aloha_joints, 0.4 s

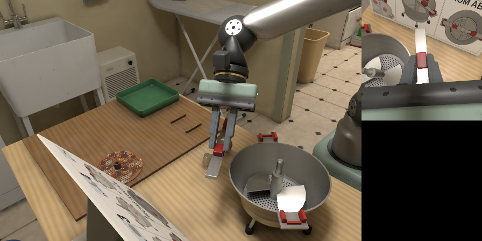R joints -43 17 -81 110 64 64 85, 535 -104 1019, 57 35 -74, 52 -85 1, 17. Torso joints 373. Camera 861 205 1390, -50 -65 -57, -77 64 -7
[-0.757, 0.290, -1.413, 1.925, 1.116, 1.119, 1.477, 0.16, 0.373]

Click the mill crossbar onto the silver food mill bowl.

[-1.289, 0.165, -1.730, 1.980, 0.978, 1.085, 1.535, 0.00, 0.372]
